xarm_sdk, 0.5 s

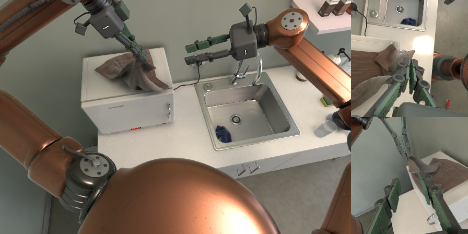R 488 182 1528, -34 86 -38, 93 36 0, 40. L 427 333 1511, 20 -37 -91, -88 -48 0, 2. Camera 41 29 1951, 45 21 -87, 43 -90 0
right.set_servo_cartesian([488.1, 181.8, 1528.3, -179.8, -67.9, 111.1])
right.set_gripper_position(246)
left.set_servo_cartesian([427.1, 333.5, 1511.2, -179.9, -25.1, -61.5])
left.set_gripper_position(13)

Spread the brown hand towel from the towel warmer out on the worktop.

right.set_servo_cartesian([488.0, 183.0, 1527.0, -181.1, -68.0, 112.2])
left.set_servo_cartesian([427.1, 333.7, 1511.0, -179.9, -25.1, -61.6])
left.set_gripper_position(2)
